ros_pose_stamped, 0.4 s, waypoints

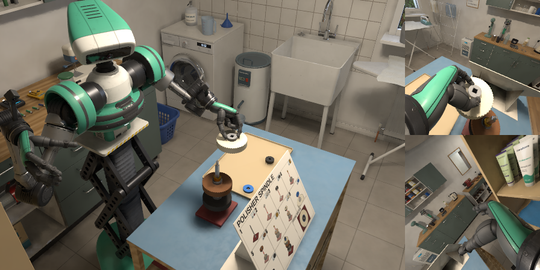R 342 -461 518, 81 49 -32, 51 -86 -3, 96, tips 15 -12 123, 21 106 124, 4 106 125, -13 107 122, -28 104 102. L 525 92 327, 49 -52 -70, -73 -68 0, 20, tips 15 -23 124, 15 -70 125, 7 -45 63, -10 -42 56, -22 -41 51. Base. Camera 1018 -836 1076, -45 68 -58, 84 55 -2
right_pose: {position: {x: 0.3422, y: -0.4607, z: 0.5180}, orientation: {x: -0.785, y: -0.206, z: -0.560, w: 0.168}}
right_gripper: {position: 0.0960}
right_thumb: {thumb_x: 0.0149, thumb_y: -0.0120, thumb_z: 0.1231}
right_index: {index_x: 0.0211, index_y: 0.1056, index_z: 0.1242}
right_middle: {middle_x: 0.0039, middle_y: 0.1063, middle_z: 0.1253}
right_ring: {ring_x: -0.0125, ring_y: 0.1067, ring_z: 0.1216}
right_little: {little_x: -0.0281, little_y: 0.1044, little_z: 0.1022}
left_pose: {position: {x: 0.5248, y: 0.0918, z: 0.3270}, orientation: {x: 0.845, y: -0.368, z: 0.357, w: 0.154}}
left_gripper: {position: 0.0197}
left_thumb: {thumb_x: 0.0152, thumb_y: -0.0225, thumb_z: 0.1243}
left_index: {index_x: 0.0149, index_y: -0.0697, index_z: 0.1250}
left_middle: {middle_x: 0.0067, middle_y: -0.0448, middle_z: 0.0631}
left_ring: {ring_x: -0.0104, ring_y: -0.0424, ring_z: 0.0560}
left_little: {little_x: -0.0218, little_y: -0.0415, little_z: 0.0510}
base: {forward: 0.0000, left: 0.0000, turn_left: 0.000}

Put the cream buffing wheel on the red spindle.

right_pose: {position: {x: 0.3421, y: -0.4605, z: 0.5181}, orientation: {x: -0.785, y: -0.206, z: -0.560, w: 0.168}}
left_pose: {position: {x: 0.5183, y: 0.0039, z: 0.3187}, orientation: {x: 0.836, y: -0.373, z: 0.365, w: 0.167}}
left_gripper: {position: 0.0046}
left_thumb: {thumb_x: 0.0163, thumb_y: -0.0382, thumb_z: 0.1210}
left_index: {index_x: 0.0169, index_y: -0.0556, index_z: 0.1217}
left_middle: {middle_x: 0.0068, middle_y: -0.0443, middle_z: 0.0634}
left_ring: {ring_x: -0.0102, ring_y: -0.0423, ring_z: 0.0560}
left_little: {little_x: -0.0212, little_y: -0.0411, little_z: 0.0512}
